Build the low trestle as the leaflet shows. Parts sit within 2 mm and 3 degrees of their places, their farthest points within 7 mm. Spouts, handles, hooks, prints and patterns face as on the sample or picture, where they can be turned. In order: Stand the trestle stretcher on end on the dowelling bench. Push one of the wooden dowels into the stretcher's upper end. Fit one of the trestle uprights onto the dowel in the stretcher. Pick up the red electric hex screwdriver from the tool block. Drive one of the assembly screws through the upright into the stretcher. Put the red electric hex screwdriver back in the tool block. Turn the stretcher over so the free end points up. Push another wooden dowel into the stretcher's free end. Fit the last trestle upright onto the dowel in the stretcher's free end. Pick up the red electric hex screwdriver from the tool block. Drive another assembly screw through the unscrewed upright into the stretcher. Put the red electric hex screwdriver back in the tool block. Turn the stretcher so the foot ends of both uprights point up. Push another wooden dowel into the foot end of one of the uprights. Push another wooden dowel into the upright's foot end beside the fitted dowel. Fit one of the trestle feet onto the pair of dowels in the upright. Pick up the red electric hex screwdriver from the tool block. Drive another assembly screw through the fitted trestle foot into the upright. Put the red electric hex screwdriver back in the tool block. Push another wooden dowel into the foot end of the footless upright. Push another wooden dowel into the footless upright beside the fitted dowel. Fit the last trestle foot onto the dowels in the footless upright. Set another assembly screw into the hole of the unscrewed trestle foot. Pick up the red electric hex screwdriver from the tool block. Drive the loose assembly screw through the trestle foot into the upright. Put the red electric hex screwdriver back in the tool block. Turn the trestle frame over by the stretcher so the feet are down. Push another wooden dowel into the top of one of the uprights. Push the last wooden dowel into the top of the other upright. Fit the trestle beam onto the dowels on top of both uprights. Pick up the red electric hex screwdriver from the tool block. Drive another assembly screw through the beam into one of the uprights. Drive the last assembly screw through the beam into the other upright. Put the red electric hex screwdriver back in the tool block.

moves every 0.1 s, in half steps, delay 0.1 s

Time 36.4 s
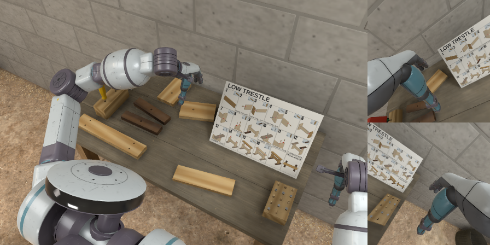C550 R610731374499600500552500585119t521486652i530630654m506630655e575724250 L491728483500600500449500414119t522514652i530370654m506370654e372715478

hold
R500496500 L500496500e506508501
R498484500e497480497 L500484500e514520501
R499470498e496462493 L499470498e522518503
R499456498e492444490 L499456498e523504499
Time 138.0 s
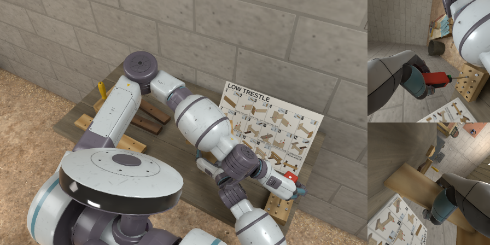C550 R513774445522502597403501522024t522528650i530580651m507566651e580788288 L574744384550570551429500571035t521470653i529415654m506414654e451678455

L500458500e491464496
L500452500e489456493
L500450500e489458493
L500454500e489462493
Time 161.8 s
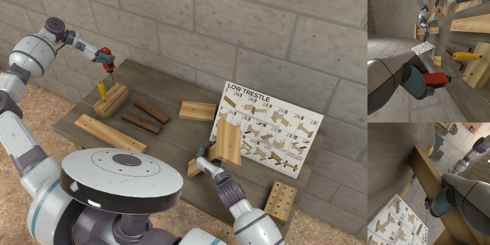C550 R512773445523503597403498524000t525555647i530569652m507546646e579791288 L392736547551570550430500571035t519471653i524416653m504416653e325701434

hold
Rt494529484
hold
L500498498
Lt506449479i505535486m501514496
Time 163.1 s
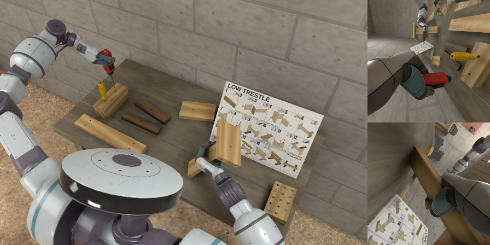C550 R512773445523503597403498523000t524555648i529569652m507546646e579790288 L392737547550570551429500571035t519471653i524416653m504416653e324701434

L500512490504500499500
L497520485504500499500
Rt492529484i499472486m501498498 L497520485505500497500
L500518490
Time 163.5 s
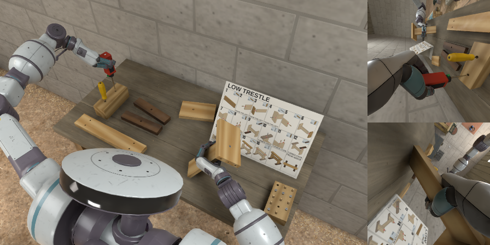C550 R512773445523503597403498524000t524555648i529569652m507546646e578791288 L392741545551568553429498570035t519471653i524416653m504416653e321702431

L501514494502502500500t505449479m501513496
Rt491528485i499473487m500499500 L500510500
L500508500500500500500
L500506500
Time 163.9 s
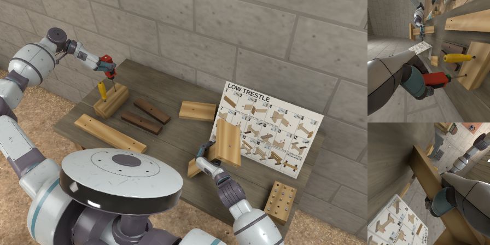C550 R512774445524503597403498524000t524555648i529569652m507545646e578791288 L392744544551568553430498571035t518471653i524416653m503416653e321703430

hold
Rt491528484i499472486m500499498
hold
hold
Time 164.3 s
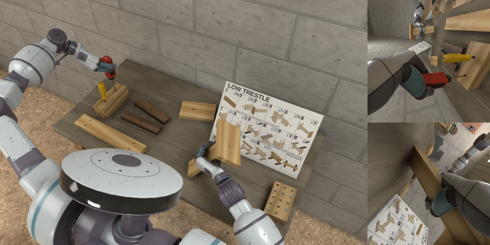C550 R512773445524503597403498524000t524555648i530569652m507546645e578791288 L392744544551567553429498571035t518471653i524416653m503416653e321703430

Ri499473487m500499500 L500502498
L500504498
hold
Ri499472486 L500500500
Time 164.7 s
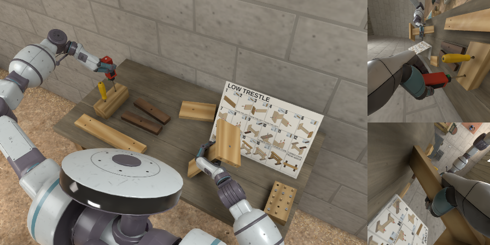C550 R512774445523503597403498524000t523555648i529569652m507546646e579791288 L392745544551567553429498571035t518471653i524416653m503416653e320703430

hold
hold
Ri498473487m500498498
hold
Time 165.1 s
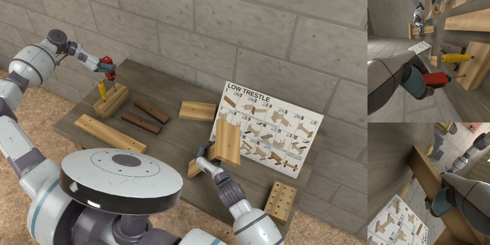C550 R512773445524503597403497524000t524555648i531569652m507545646e578791288 L392745544551567553429498571035t518471653i524416653m503416653e320703430

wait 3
L502498499
hold
hold
Rt491528485i498474488m500497498
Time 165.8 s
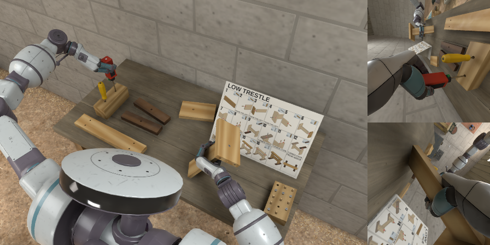C550 R512773445524503597403497524000t523555648i530569652m507545646e578791288 L392745544551568553429498571035t518471653i524416653m503416653e320703430

hold
L500500500t504449479
L500504500
L500506500
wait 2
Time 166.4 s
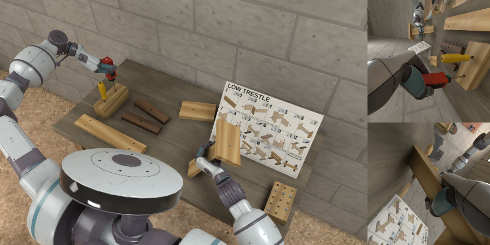C550 R512773445524503597403497524000t523555648i530569652m507545646e578791288 L392747544551567553429498571035t517471653i524416653m503416654e321704430

Ri498473487m501496497
hold
hold
L500512498
L500528498
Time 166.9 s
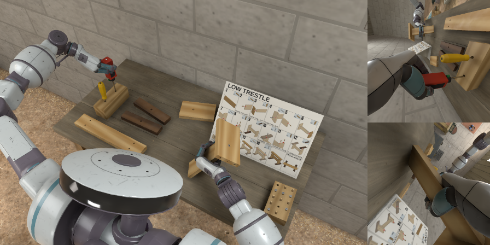C550 R512773445524503597403497524000t524555648i531569652m508545645e578791288 L392747544551567553429498571035t517471653i524416653m503416654e320704430

L500540500
L502542500
L500536500e500500500
L500524500
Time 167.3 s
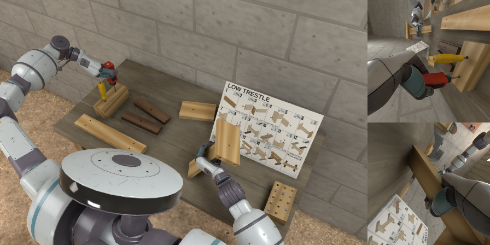C550 R512773445524503597403497524000t524555648i531569652m508545645e578791288 L392757544551568553429498571035t517471653i524416653m503416654e321705431

Ri498474488m500496497 L500512500
L500514500t503460486i506529490m501510497
Lt501486497i503509498m501504499
Ri500472486m501496496 L500502500t499500500i498500500m499500500
